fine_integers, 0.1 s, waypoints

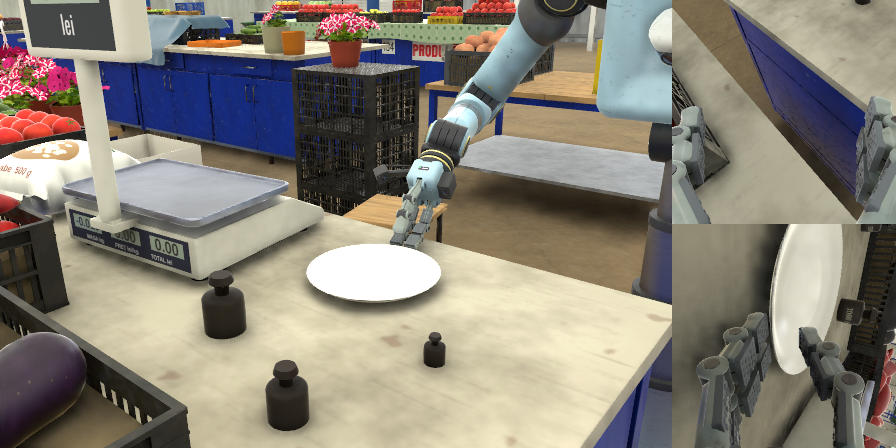R 429 -319 887, 85 18 -50, 49 10 87, 24. L 591 257 1059, 74 -48 -47, -61 -76 -20, 104. Camera 1208 232 1262, -70 -62 -35, -66 75 -3
42884,-31876,88653,14342,17694,10249,2400,59127,25672,105932,23516,-9938,15152,10400

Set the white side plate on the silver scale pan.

43064,-31806,88215,14347,17697,10246,2400,59059,25638,106010,23511,-9938,15157,10400
